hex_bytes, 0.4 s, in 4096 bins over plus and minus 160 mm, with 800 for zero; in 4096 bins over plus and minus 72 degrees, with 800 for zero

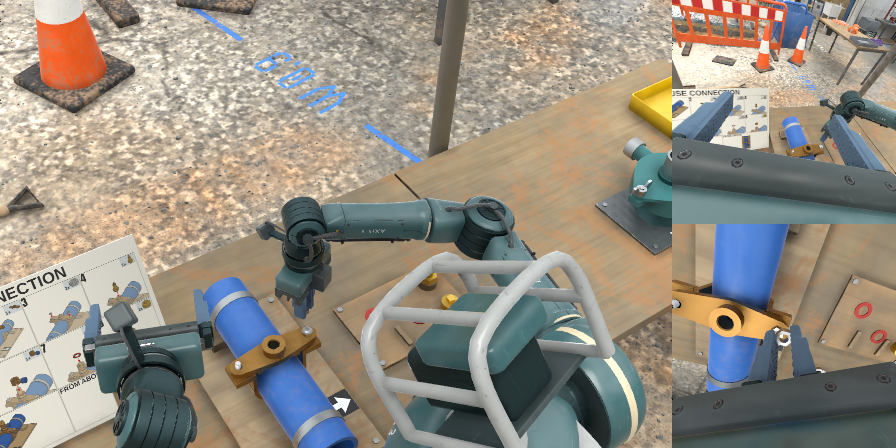R -37 1142 922, 0 100 0, 45 0 89, 16. L -211 792 634, -21 29 93, 98 1 22, 110. Base. Camera 1327, 1 71 70, 100 -2 0

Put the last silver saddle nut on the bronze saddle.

9E437B8318037FC726FFF800800800800800800000800800800
